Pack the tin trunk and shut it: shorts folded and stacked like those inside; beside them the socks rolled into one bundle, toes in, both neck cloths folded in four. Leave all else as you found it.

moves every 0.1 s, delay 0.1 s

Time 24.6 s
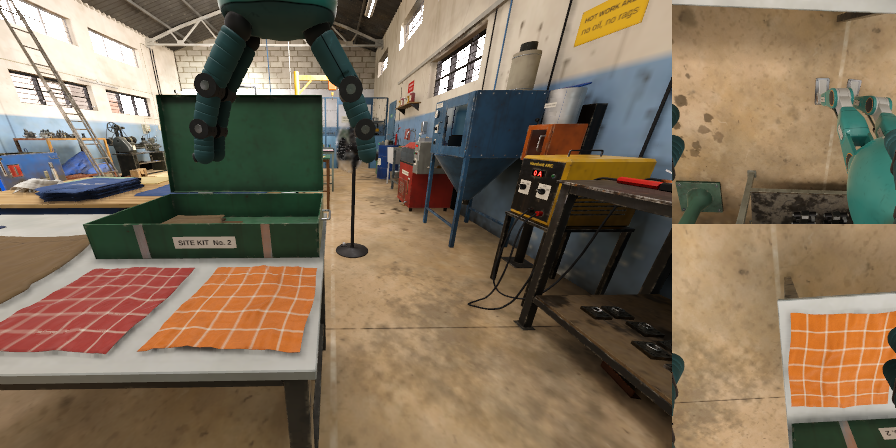C520 R488503307501600500400501500126t500425646i512574647m488574647e555466285 L395450279500600500600500500126t500575645i512426647m488426647e386415209 E500520

B503522500
B503524500
B503526500
B503527499
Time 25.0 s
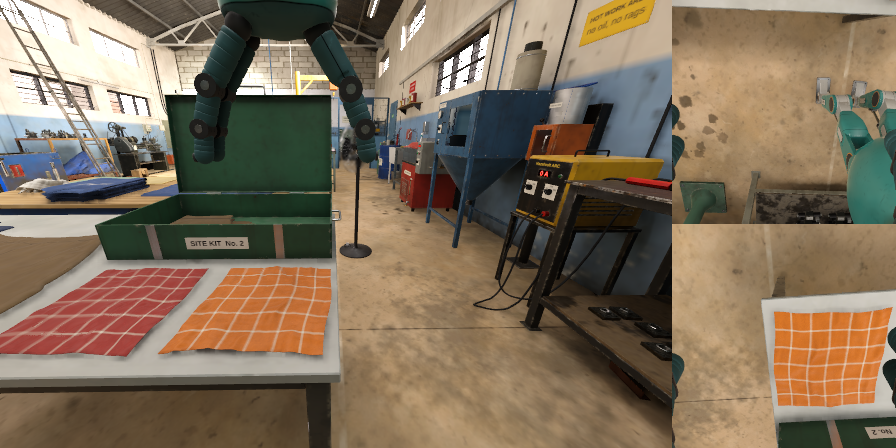C520 R488503307501600500400501500126t500425646i512574647m488574647e555466285 L395450279500600500600500500126t500575645i512426647m488426647e386415209 E500520

B503529499
B503531500
B504532500
B504533500
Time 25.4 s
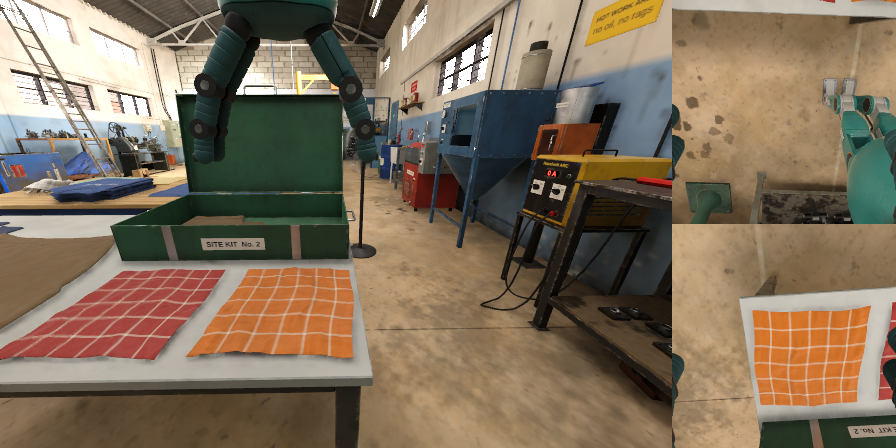C520 R488503307501600500400501500126t500425646i512574647m488574647e555466285 L395450279499600500600501500126t500575645i512426647m488426647e386415209 E500520

B504535500
B504536500
B504537499
B504538499
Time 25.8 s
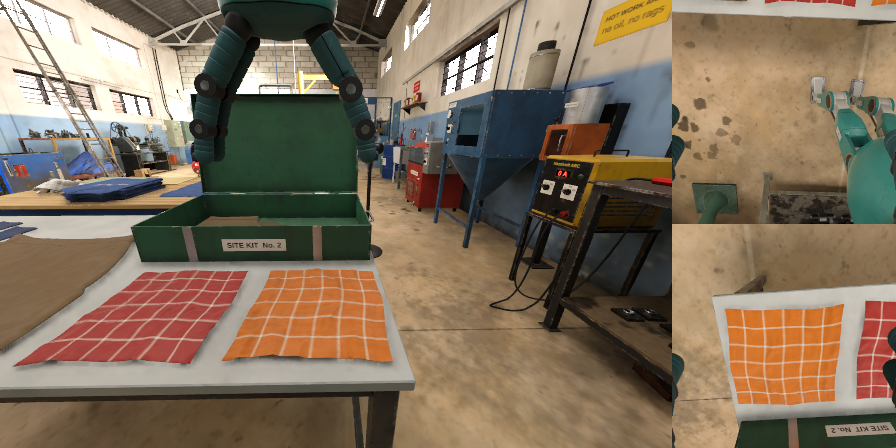C520 R488503307501600500400501500126t500425646i512574647m488574647e555466285 L395450279500600500600500500126t500575645i512426647m488426647e386415209 E500520

B504539500
B504540500
B504540500
B505540500
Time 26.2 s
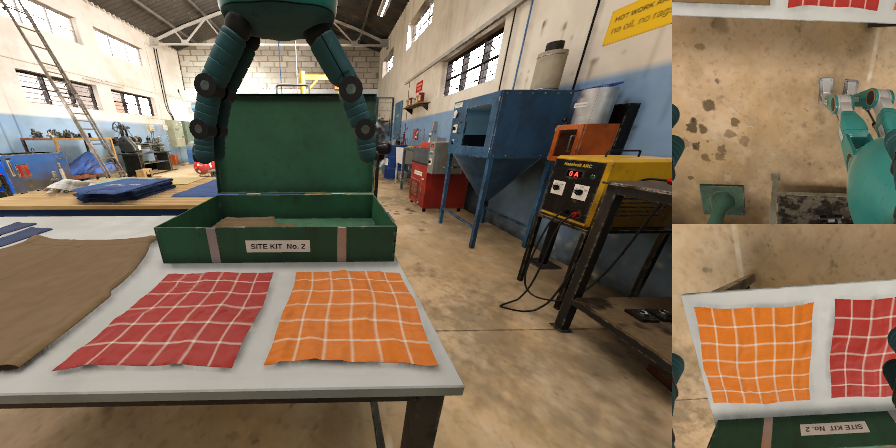C520 R488503307501600500400501500126t500425646i512574647m488574647e555466284 L395450279500600500600500500126t500575645i512426647m488426647e386415209 E500520

B505540500
B505541499
B504541499
B504541500
